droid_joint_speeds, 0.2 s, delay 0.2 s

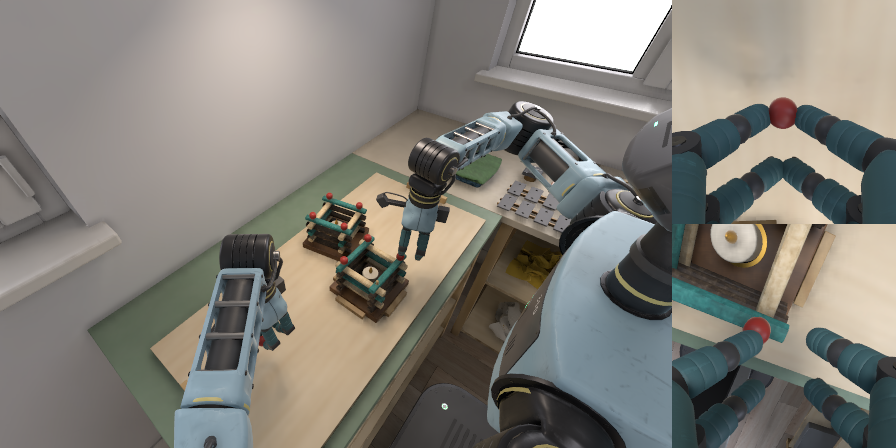R joints 100 42 -86 123 -78 93 -31, 362 -97 145, 1 3 -100, 39 -92 -2, 25, tips 18 -20 129, 19 21 131, -19 21 131, -19 -21 131. L joints 97 54 -93 103 -86 92 46, 475 232 102, 1 0 -100, 100 -5 1, 12, tips 18 13 130, 19 -15 131, -19 -7 128, -19 6 127. Torso joints 552. Base. Camera 174 390 681, 47 -56 -69, -77 -64 -1

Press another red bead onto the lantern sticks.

[0.13, 0.01, 0.14, -0.04, 0.19, 0.15, -0.01, 0.76, -0.001, 0.000, 0.006, 0.000, 0.000, 0.000, 0.000, 0.000, 0.000, 0.000, 0.000, 0.000, 0.13, -0.44, 0.05, 0.16, 0.18, 0.01, 0.65, 1.00, 0.000, 0.000, 0.000, 0.000, 0.000, 0.000, 0.000, 0.000, 0.000, 0.000, 0.000, 0.000, 0.000, 0.000, 0.000, 0.00]
